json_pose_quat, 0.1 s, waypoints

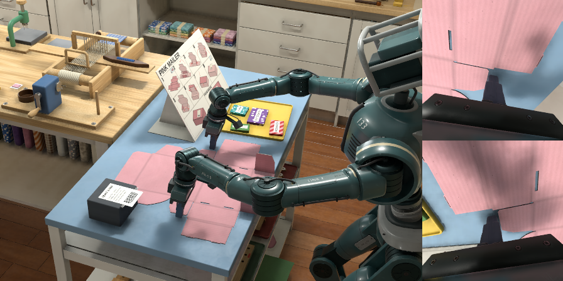R 612 -176 16, 10 -5 -99, 0 100 -5, 0. L 615 214 17, 12 3 -99, 1 100 3, 0. Base. Camera 195 1510 1199, 20 -81 -56, -97 -26 3
{"right": {"position": [0.612, -0.176, 0.016], "rotation": [0.050, 0.001, 0.999, -0.023], "gripper": 0.000}, "left": {"position": [0.615, 0.214, 0.017], "rotation": [0.060, 0.005, 0.998, 0.016], "gripper": 0.000}, "base": [0.000, 0.000, 0.000]}

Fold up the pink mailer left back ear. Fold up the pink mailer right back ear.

{"right": {"position": [0.613, -0.166, 0.013], "rotation": [0.051, 0.001, 0.998, -0.021]}, "left": {"position": [0.615, 0.206, 0.014]}}
